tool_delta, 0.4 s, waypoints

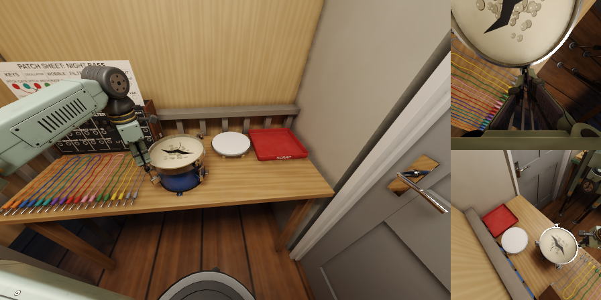R -281 344 378, 0 100 0, 64 0 -77, 3. Head -16 39. Camera 532, 0 63 78, 100 0 0

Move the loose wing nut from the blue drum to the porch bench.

R543535476500500509497
